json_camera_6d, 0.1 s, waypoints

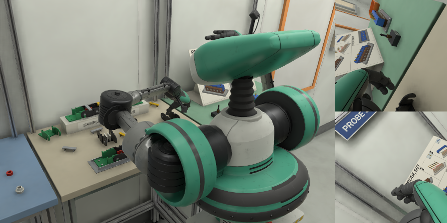R 175 -298 1185, -92 -12 38, 39 -36 85, 96, tips 15 -12 123, 21 106 124, 4 106 125, -13 107 122, -28 104 102. L 38 -5 1360, -33 55 77, -82 24 -52, 72, tips 15 -3 124, 24 -90 126, 6 -90 126, -10 -40 66, -21 -39 60. Base. Camera 1562, 4 -89 -45
{"right": {"position": [0.175, -0.298, 1.185], "rotation": [-0.030, -0.927, -0.374, 0.394, -0.355, 0.848], "gripper": 0.096, "thumb": [0.015, -0.012, 0.123], "index": [0.021, 0.106, 0.124], "middle": [0.004, 0.106, 0.125], "ring": [-0.013, 0.107, 0.122], "little": [-0.028, 0.104, 0.102]}, "left": {"position": [0.038, -0.005, 1.360], "rotation": [0.472, 0.802, -0.367, -0.819, 0.244, -0.520], "gripper": 0.072, "thumb": [0.015, -0.003, 0.124], "index": [0.024, -0.090, 0.126], "middle": [0.006, -0.090, 0.126], "ring": [-0.010, -0.040, 0.066], "little": [-0.021, -0.039, 0.060]}, "base": [0.000, 0.000, 0.000]}

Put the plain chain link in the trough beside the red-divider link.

{"right": {"position": [0.174, -0.298, 1.185], "rotation": [-0.030, -0.926, -0.375, 0.393, -0.356, 0.848], "gripper": 0.096, "thumb": [0.015, -0.012, 0.123], "index": [0.021, 0.106, 0.124], "middle": [0.004, 0.106, 0.125], "ring": [-0.013, 0.107, 0.122], "little": [-0.028, 0.104, 0.102]}, "left": {"position": [0.038, -0.004, 1.361], "rotation": [0.467, 0.806, -0.363, -0.822, 0.244, -0.515], "gripper": 0.072, "thumb": [0.015, -0.003, 0.124], "index": [0.024, -0.090, 0.126], "middle": [0.007, -0.090, 0.126], "ring": [-0.010, -0.041, 0.066], "little": [-0.021, -0.039, 0.060]}, "base": [0.000, 0.000, 0.000]}
